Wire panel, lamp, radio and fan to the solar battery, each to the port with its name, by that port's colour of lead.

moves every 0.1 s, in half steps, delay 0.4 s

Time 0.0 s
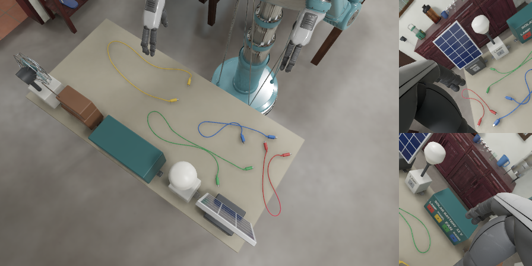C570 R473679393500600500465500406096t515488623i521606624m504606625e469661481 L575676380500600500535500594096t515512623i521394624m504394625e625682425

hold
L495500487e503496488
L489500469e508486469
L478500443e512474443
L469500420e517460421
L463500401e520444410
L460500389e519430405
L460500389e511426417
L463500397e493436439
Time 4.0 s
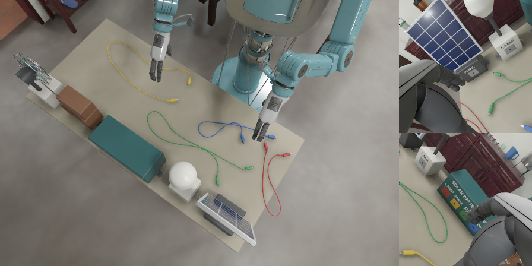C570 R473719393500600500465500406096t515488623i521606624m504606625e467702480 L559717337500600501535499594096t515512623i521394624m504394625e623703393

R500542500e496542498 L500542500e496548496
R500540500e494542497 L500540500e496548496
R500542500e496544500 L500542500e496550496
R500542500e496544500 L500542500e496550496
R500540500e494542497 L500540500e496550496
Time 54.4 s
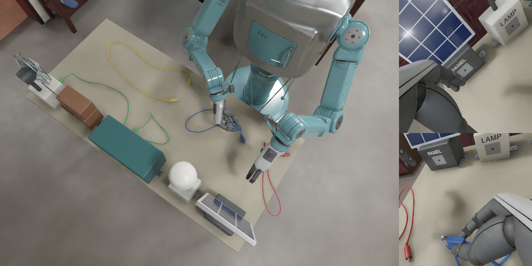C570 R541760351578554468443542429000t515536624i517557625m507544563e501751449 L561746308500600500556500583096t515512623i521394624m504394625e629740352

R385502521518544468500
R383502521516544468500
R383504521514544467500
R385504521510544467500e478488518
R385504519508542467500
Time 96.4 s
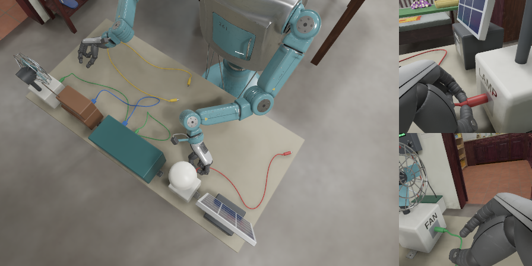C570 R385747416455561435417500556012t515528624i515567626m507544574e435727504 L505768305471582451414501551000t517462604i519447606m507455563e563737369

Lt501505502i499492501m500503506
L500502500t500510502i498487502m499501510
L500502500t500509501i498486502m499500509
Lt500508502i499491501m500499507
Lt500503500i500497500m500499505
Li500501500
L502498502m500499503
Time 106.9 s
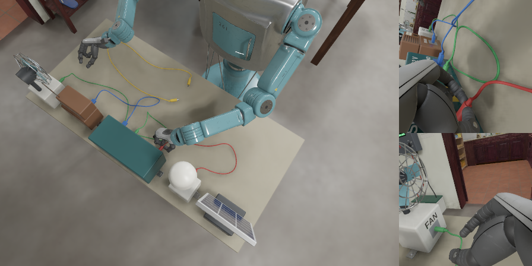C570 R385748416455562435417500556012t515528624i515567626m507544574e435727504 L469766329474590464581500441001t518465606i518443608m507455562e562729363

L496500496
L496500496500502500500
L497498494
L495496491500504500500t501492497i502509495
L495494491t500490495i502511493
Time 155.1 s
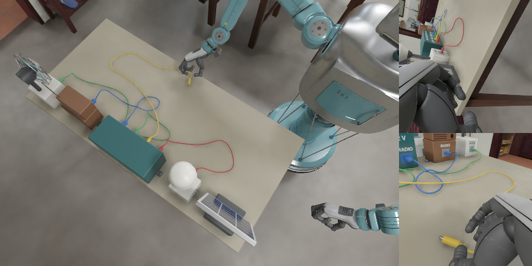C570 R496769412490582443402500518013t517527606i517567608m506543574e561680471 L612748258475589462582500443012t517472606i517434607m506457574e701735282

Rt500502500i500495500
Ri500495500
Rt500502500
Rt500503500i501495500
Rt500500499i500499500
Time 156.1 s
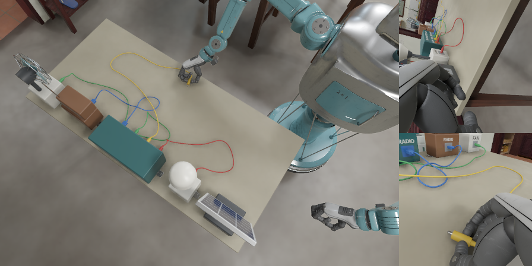C570 R494775409490582444402500518003t518533606i519557607m506543574e558686469 L612748258475589463582500443012t517472606i517434607m506457574e701735282

R500468498m500500497e513482508
R500476498i501496498m500500497e509488505
Rt501505498i501494498m500500497
hold
Rm500500497
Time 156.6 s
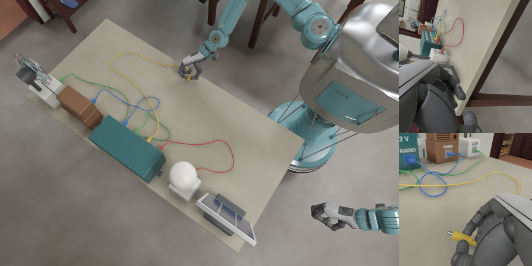C570 R494767409490582444402500518001t518534606i519557607m506543569e561682471 L612748258475589463582500443012t517472606i517434607m506457574e701735282

hold
hold
R508498483500502500500m500501499
R519496460500504500500
R530494433500506500500
R538492414500508500500
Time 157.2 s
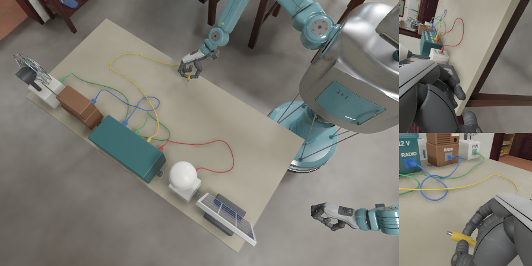C570 R494765409490582443402500518001t518534606i519557608m506544564e562680471 L612748258475589463582500443012t517472606i517434607m506457574e701735282

R546490398502510500500
R551490389502510500500
R551490387500510498500t501506497i501493496
R549490389500510500500t501508496i501492495
R546490393500510500500t501509496i501491495
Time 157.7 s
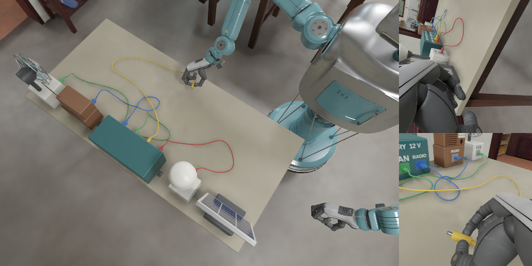C570 R500764396487582444403500522001t518534606i519557608m506544563e558681468 L612748258475589462582500443012t517472606i517434607m506457574e701735282

R546492394500510500500t501510495i502490494
R545494400500508500500t501506497i501493496m500501499
R543496402500508500500t501505498i501495497
R541500406502508500500
R538502410502508500500e481532381
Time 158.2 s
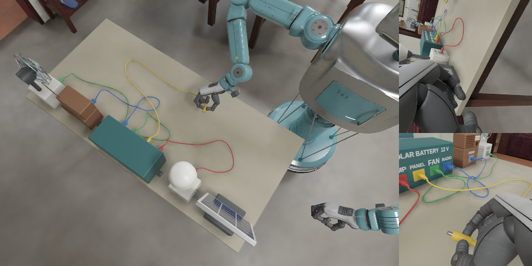C570 R513761367482582446405500531001t518534606i519556607m506544563e541692450 L612748258475589462582500443012t517472606i517434607m506457574e701735282

R538500414500508500500e491526386
R538500416500508500500e500524393
R537502420500506500500e509524398
R535504421500506500500e515522405
R533506425500506500500e520518412
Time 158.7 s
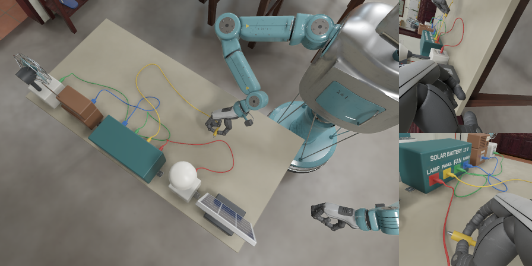C570 R525760338478583448408500539002t518534606i519557607m506545562e531704414 L612748258475589462582500443012t517472606i517434607m506457574e701735282

R533504425500506500500
R532504427500506500500
R532506429500506500500
R532506429500506500500
R532504429500506500500e543506426
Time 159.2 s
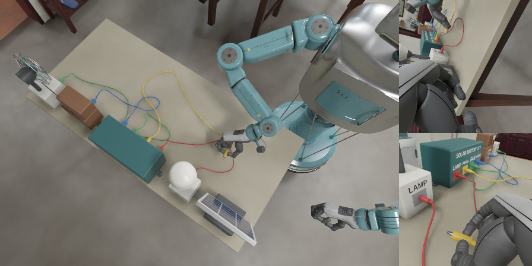C570 R533761319475583450410500545002t518534606i519557607m506545562e534709393 L612748258475589463582500443012t517472606i517434607m506457574e701735282

R528506427500504500500e544502429
R520508428498504500500e548504435
R506512432498506500500i501494497e546504445
R493516439t501507497i501493496
R485516452500502502500t501508496i502491495
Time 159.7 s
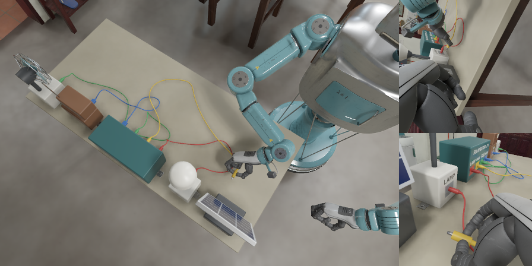C570 R543762298472583452414500550002t518534606i519557607m506545562e546713369 L612748258475589462582500443012t517472606i517434607m506457574e701735282

R482514466500502502500t501510496i502490495
R488508481t501511495i502489494
Rt501507497i501493496
Rt501505498i501495497
hold
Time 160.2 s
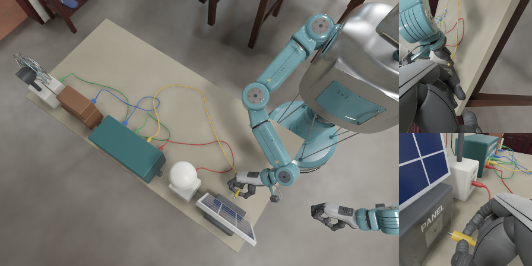C570 R543766283470583453415500553002t518534606i519556607m506545562e556714359 L612748258475589462582500443012t517472606i517434607m506457574e701735282

hold
R498502498500506500500
R496502496500512498500
R496500496
R496500498
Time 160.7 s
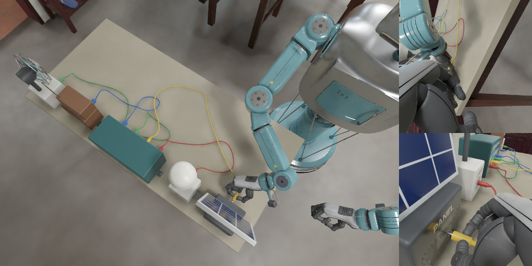C570 R541767281470583453416500554002t518534606i519557608m506545562e557714357 L612748258475589463582500443012t517472606i517434607m506457574e701735282

R496500496
R497500494500502502500
R497498492500504502500
R495498491500504500500t502506497i501493496
R493496491500504500500t502508497i501492496
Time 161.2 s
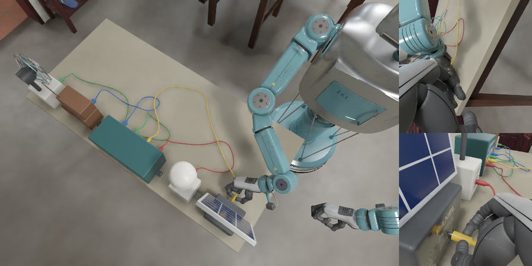C570 R540767280468583454419501558002t518534606i519557608m506545562e560714355 L612748258475589463582500443012t517472606i517434607m506457574e701735282

R491496489498504500500t503509496i502491495
R491498489498504500500t503510496i502490495
R491498489500504500500t503511495i502489494
R491498489i502488493
R498502498500500500500t504512495
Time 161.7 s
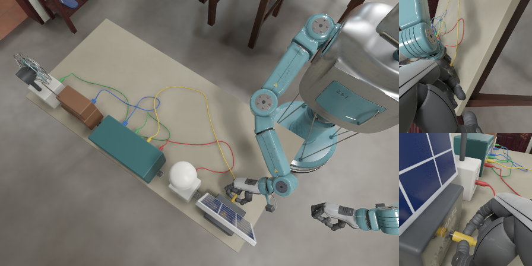C570 R540767279466583456421500561001t517535606i519557607m506545562e562714353 L612748258475589462582500443012t517472606i517434607m506457574e701735282

R498500500
R500500498500498500500
Rt505512494i498487492
hold
hold
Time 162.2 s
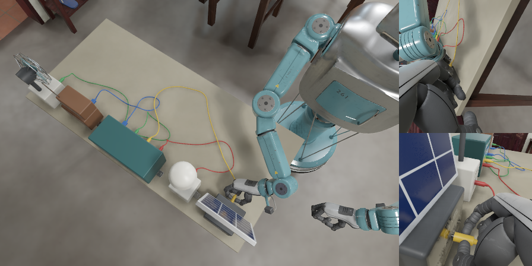C570 R539767279465583456422500563001t516535606i522557608m506545562e563714352 L612747258475589462582500443012t517472606i517434607m506457574e701735282

hold
Ri502489493
R496498500t503508496i502492495
Rt501502499i500497499
Rt499499500i498500500
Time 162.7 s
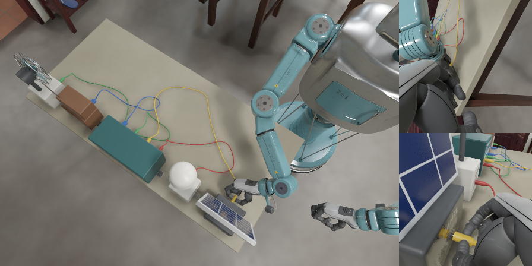C570 R540767278466583456421500562001t517535606i519556608m506545562e563714353 L612748258475589463582500443012t517472606i517434607m506457574e701735282

R498498502500498500500t500499500i499501500
R500500504t500498500i499502499
R503502506500496500500t501497500i500502499
R507504511498494502500t500494500i499507499m500499502
R509506513498492502500t500495500i499506500m500499506
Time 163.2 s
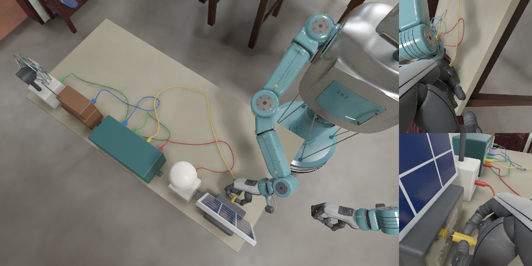C570 R540767279466583456421500562002t517534606i519557608m506545562e562714353 L612748258475589462582500443012t517472606i517434607m506457574e701735282

R509506513500492502500t500499500
R507504509m500500506
R503502506500498500500m500500506
hold
Rm500499503
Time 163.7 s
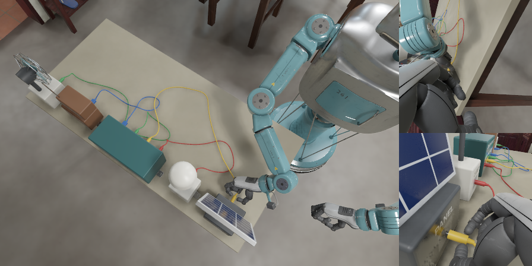C570 R541768281467582453418500557012t517528606i518564607m506544566e559715357 L612748258475589463582500443012t517472606i517434607m506457574e701735282

Rm500500502
Rm500500501
Rm500500501
hold
R500498498
hold
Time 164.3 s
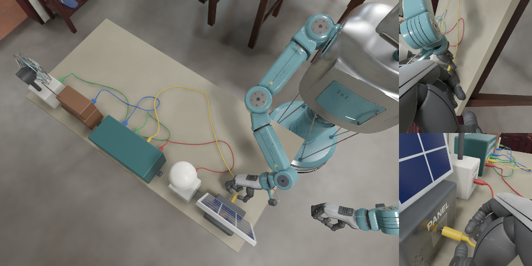C570 R542768282468582453417500556010t517529606i517565607m506544574e558716357 L612748258475589463582500443012t517472606i517434607m506457574e701735282

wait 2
Rt500505500i500495500
R498498502
R498496502i501495500
Ri501495500
Ri500495500
Rt500501500i500495500
Rt500502500i500495500
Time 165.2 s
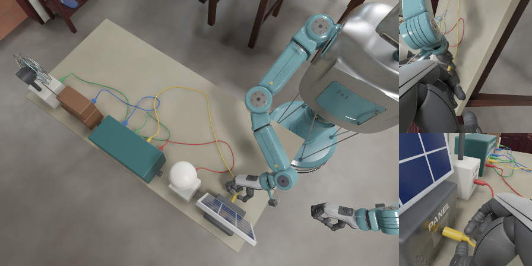C570 R542768282468582453417500556005t517533606i518562608m506543574e558715357 L612748258475589463582500443012t517472606i517434607m506457574e701735282

R498500496t500499500i500499500
R497498492t501505497i501495496m500500499
R495498489498502500500t502510494i502490493m500500497
R495498489t503516491i503485490
R493498487500502500500m500500497
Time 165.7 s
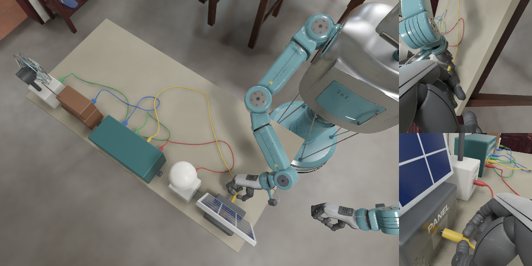C570 R541767282468582453417500556000t517534607i518556609m506543574e558715357 L612748258475589463582500443012t517472606i517434607m506457574e701735282

R492498485500502500500m500500497
R490496483498502500500m500500497
R490496481498504502500m500500497
R488496481
R490498483500502500500m500500497
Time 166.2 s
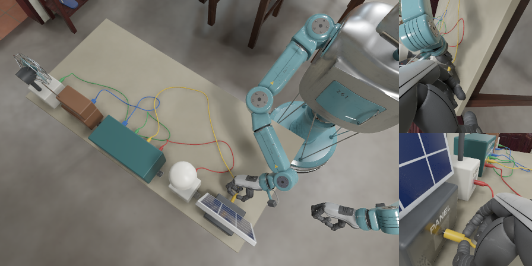C570 R541767281467582453418500557000t516535606i519556608m506544571e559715356 L612747258475589462582500443012t517472606i517434607m506457574e701735282

R488498483
R486500480m500500497
R484500478
R484500478
R498500500m500501498
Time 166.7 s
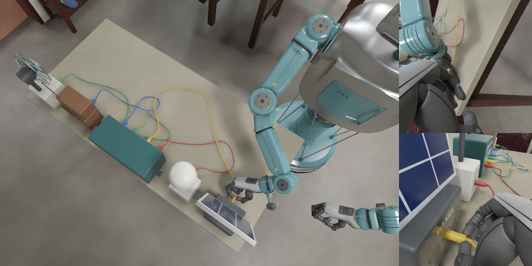C570 R540767280466582454420500560000t514535605i519556607m506544567e561715354 L612747258475589462582500443012t517472606i517434607m506457574e701735282

hold
hold
hold
hold
hold
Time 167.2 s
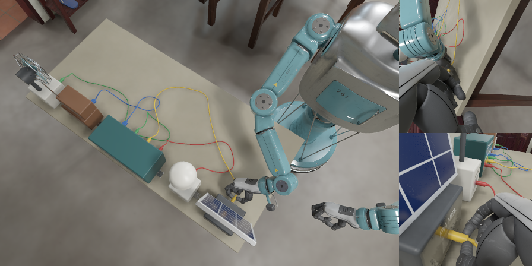C570 R540767279466582454420500560000t513536605i519556608m506544564e561715355 L612747258475589462582500443012t517472606i517434607m506457574e701735282

Rt503508496i501492495
R498498498t499500500i500499500
R500498500t500499500i500501500
R500500500t500498500i500502500
R500502500t501497501i500502500
Rt501496501i500502500
Rt502492501i499509500m500499504
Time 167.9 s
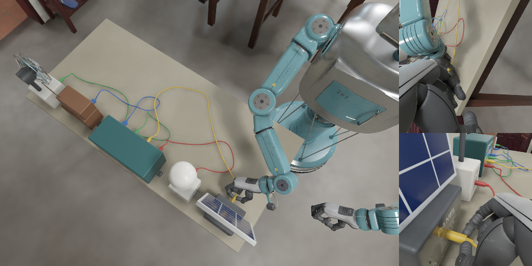C570 R540767280466582454420500560001t513535605i519557608m506545562e561715355 L612748258475589463582500443012t517472606i517434607m506457574e701735282

Rt503493500m500498507
Rt503497500i499505500m500499509
R505486509
R512470519t501499500i499502500m500501505
R504458539t500492501i499508499
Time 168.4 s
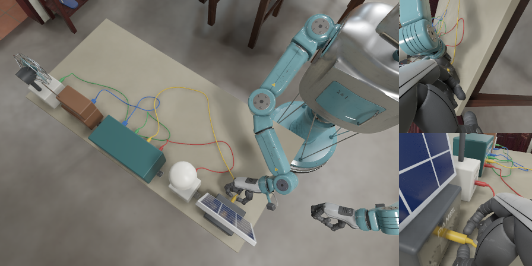C570 R540767280466582454420500560010t514528606i519563608m506544565e561715355 L612748258475589463582500443012t517472606i517434607m506457574e701735282

R490454557t499487503i498513502
R461460576t497485510i498516511e432480565
R438470590500498500500t499486515i499513516e426478584
R425476596e429480599
R423478596502498500500i500504505e438480604
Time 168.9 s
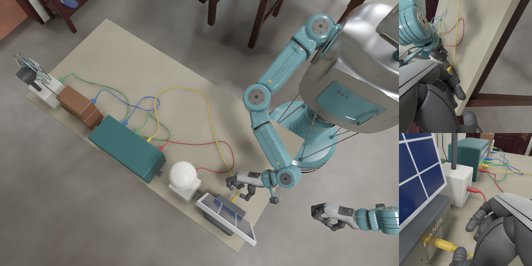C570 R541760285466582454420500559020t517522607i517571608m506544574e556714358 L612748258475589463582500443012t517472606i517434607m506457574e701735282

R423480594502498500500t500499502e448478607
R423480594e457474610
R427480590500498500500t500499501e470474607
R435480581e481476596
R451486561e490480573
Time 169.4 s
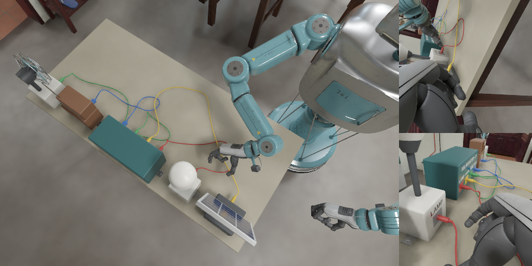C570 R524752309467582453419500558046t515505622i515588624m506544574e538709381 L612748258475589463582500443012t517472606i517434607m506457574e701735282

R465492542
R481496522
hold
hold
R500500500
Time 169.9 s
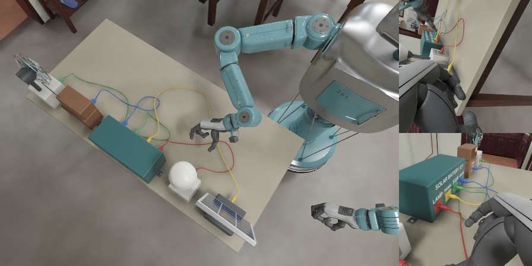C570 R508748330467582453418500557047t515505624i515589624m506544574e531703407 L612748258475589463582500443012t517472606i517434607m506457574e701735282

hold
R500500500500498500500
R500500500
hold
hold
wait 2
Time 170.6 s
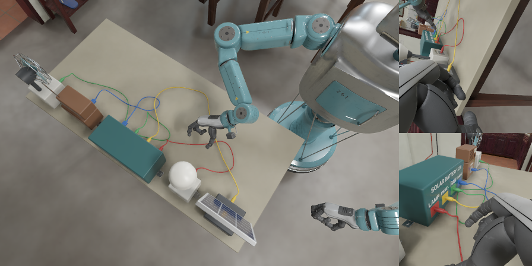C570 R506747332467582453417500556047t515505624i515589624m506544574e531702411 L612748258475589463582500443012t517472606i517434607m506457574e701735282

hold
hold
hold
hold
hold
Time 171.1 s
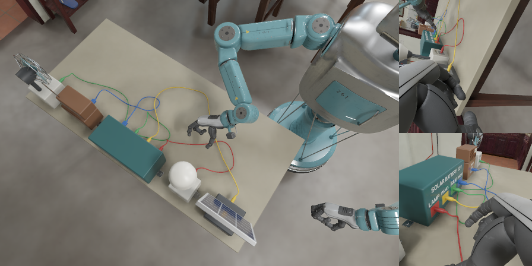C570 R506747332467582453417500556047t515505624i515589624m506544574e531702411 L612748258475589463582500443012t517472606i517434607m506457574e701735282

hold
hold
hold
hold
hold
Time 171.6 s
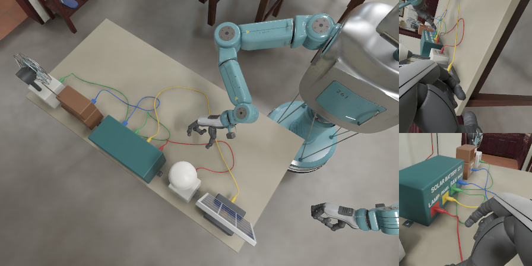C570 R506747332467582453417500556047t515505624i515589624m506544574e531702411 L612748258475589463582500443012t517472606i517434607m506457574e701735282

done
